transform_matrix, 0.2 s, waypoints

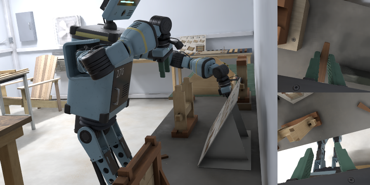R 389 -248 341, -5 27 -96, -16 -95 -26, 44. L 630 269 45, 26 0 -97, -1 -100 0, 16. Base. Camera 739 -1560 561, -33 92 -22, 94 32 -9
right matrix: 0.986 -0.160 -0.048 0.389 -0.141 -0.954 0.266 -0.248 -0.089 -0.255 -0.963 0.341; gripper: 0.044
left matrix: 0.966 -0.007 0.260 0.630 -0.006 -1.000 -0.002 0.269 0.260 0.001 -0.966 0.045; gripper: 0.016
base: 0.000 0.000 0.000

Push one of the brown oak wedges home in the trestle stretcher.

right matrix: 0.986 -0.160 -0.049 0.389 -0.141 -0.954 0.266 -0.248 -0.089 -0.255 -0.963 0.341
left matrix: 0.966 -0.006 0.257 0.631 -0.006 -1.000 -0.002 0.269 0.257 0.000 -0.966 0.053; gripper: 0.012
